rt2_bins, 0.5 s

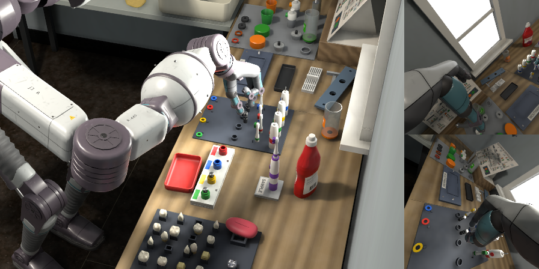R 585 292 65, 20 -5 -98, 24 97 -1, 9, tips 22 37 154, 23 79 155, 8 55 93. L 513 652 318, 0 0 -100, -100 0 0, 119, tips 21 13 152, 30 -130 154, 6 -130 154. Camera 1278 -934 1269, -41 60 -68, 83 55 -2

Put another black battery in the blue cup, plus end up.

0 128 128 124 126 126 130 236 128 128 128 128 128 128 128 128 128 128 128 128 128 128 128 0 128 128 128 128 128 128 128 128 128
